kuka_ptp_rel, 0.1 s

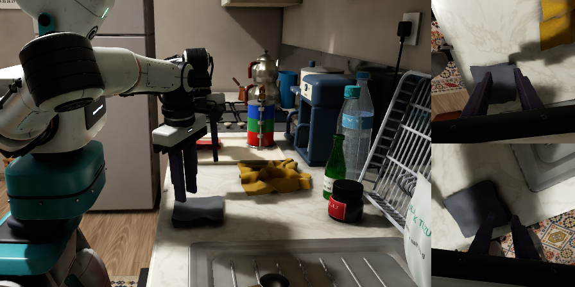R joints 129 49 -116 125 -68 73 103, 367 -164 90, 6 12 -99, -56 -82 -13, 31. L joints 96 28 -79 108 97 -86 -8, 415 14 106, 8 -25 -96, 100 2 8, 42. Torso joints 335. Base. Camera 389 -973 446, 5 96 -29, 100 -5 0

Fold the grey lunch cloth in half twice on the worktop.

R: PTP_REL {A1 -0.57, A2 -0.62, A3 0.35, A4 -0.01, A5 -0.08, A6 0.31, A7 -2.44}
L: PTP_REL {A1 -0.28, A2 0.62, A3 0.25, A4 -0.23, A5 0.42, A6 -0.03, A7 -1.08}
